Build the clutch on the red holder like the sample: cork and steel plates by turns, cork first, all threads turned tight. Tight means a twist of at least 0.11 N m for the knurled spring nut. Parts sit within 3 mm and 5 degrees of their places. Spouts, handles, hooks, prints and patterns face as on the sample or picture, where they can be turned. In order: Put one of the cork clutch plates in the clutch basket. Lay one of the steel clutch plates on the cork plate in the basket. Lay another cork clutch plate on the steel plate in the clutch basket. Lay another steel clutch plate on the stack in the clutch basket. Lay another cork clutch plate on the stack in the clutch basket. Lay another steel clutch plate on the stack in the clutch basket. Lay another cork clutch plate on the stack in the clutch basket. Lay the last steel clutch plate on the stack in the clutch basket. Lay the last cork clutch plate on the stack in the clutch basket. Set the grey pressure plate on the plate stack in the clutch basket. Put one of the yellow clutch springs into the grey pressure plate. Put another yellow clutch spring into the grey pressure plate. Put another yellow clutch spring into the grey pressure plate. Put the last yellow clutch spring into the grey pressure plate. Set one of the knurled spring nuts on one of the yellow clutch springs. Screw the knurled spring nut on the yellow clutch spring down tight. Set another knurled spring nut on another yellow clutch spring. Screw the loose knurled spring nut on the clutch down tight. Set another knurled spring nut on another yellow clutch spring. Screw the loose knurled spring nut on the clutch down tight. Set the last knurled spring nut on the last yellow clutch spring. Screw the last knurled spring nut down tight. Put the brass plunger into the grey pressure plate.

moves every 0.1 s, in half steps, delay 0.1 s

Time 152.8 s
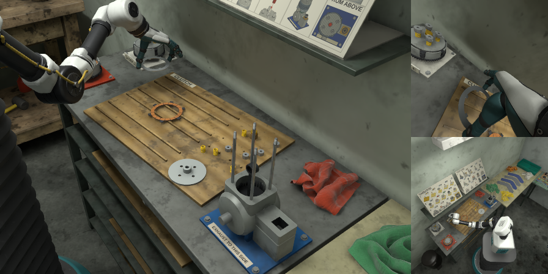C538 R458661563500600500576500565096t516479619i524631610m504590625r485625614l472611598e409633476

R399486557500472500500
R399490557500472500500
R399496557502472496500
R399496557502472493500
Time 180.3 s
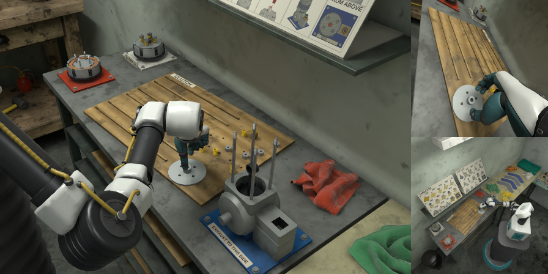C538 R490673451500600500507500600042t515518624i524576626m506575625r490540566l479539560e460625352

R498532506
R499524502
R498516499
hold
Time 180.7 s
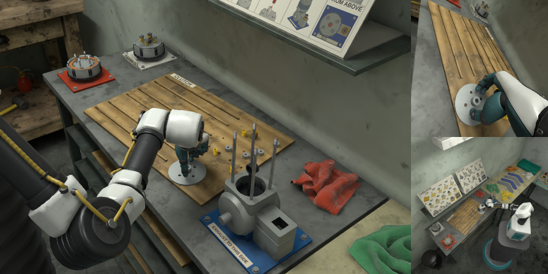C538 R490679452500600500507500600042t515518624i524576626m506575625r490540566l479539560e457628355

R499500502
hold
hold
Rt500506500i500493500m500494500
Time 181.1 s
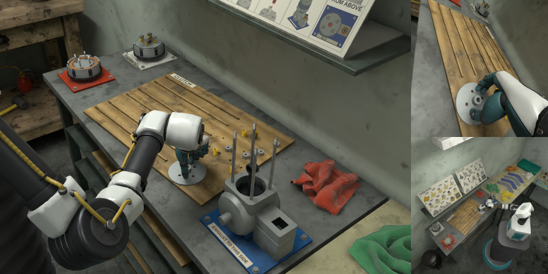C538 R490680451500600500507500600042t515518624i524576626m506575625r490540566l479539560e457629355

Rt500512500i500487500m500488500
Rt500512500i500487500m500488500
Rt500511500i500493500m500489500
Rt500503500i500494500m500494500
